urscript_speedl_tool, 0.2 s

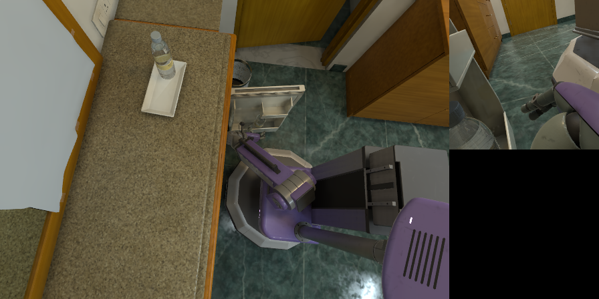R 279 1371 474, 37 62 70, 88 2 -48, 78, tips 15 1 122, 24 94 122, 6 94 123, -8 31 78, -18 32 70. Camera 1613, 5 97 24, 100 -5 0

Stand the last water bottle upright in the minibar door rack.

speedl(in_tool([0.083, -0.002, -0.065, 0.00, 0.00, 0.00]), a=5)
rq_move(41)
set_thumb([0.000, 0.000, 0.000])
set_index([0.000, 0.000, 0.000])
set_middle([0.000, 0.000, 0.000])
set_ring([0.000, 0.000, 0.000])
set_little([0.000, 0.000, 0.000])
